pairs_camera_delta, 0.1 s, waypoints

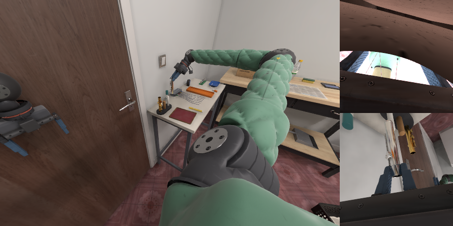R 21 -262 868, -64 75 18, 44 54 -71, 21. L -457 101 419, 0 80 60, 56 -50 67, 110. Camera 555, 0 -80 -60

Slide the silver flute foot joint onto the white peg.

R: position x=-27 y=+14 z=-12 rotation rx=+0.3 ry=-0.2 rz=+0.0 grip=-7 | L: position x=+0 y=+0 z=+0 rotation rx=+0.1 ry=+0.0 rz=+0.0
